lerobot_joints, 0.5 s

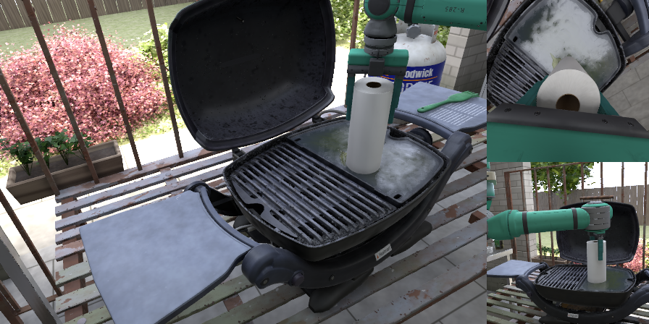R joints 19 91 -88 90 -89 93 -109, 645 246 375, 0 0 -100, 0 -100 0, 90. Camera -207 254 791, 77 32 -55, 34 -94 -8
{"j1.pos": 19.2, "j2.pos": 91.3, "j3.pos": -87.6, "j4.pos": 90.3, "j5.pos": -88.6, "j6.pos": 92.5, "j7.pos": -108.9, "grip.pos": 70}

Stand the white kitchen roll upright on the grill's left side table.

{"j1.pos": 10.2, "j2.pos": 91.4, "j3.pos": -88.3, "j4.pos": 76.6, "j5.pos": -89.0, "j6.pos": 92.1, "j7.pos": -113.6, "grip.pos": 63}
